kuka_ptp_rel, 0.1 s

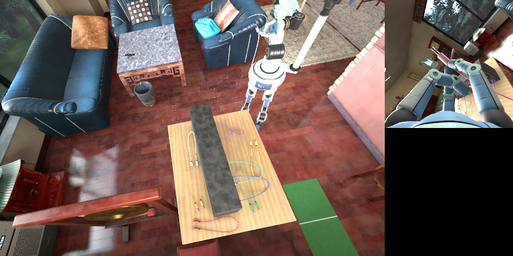R joints -21 -41 131 -98 69 -83, 309 -136 637, 68 -73 6, 3 -5 -100, 13, tips 0 28 99, 6 4 146, -7 4 146. Torso joints 304. Base. Camera 1382 -71 1254, -44 -27 -86, -38 92 -9

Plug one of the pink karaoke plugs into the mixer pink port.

PTP_REL {A1 0.00, A2 -0.17, A3 0.06, A4 0.03, A5 -0.01, A6 -0.07}
GRIP(17.9)
SET_base({forward -0.6, left 4.9, turn_left -0.20})
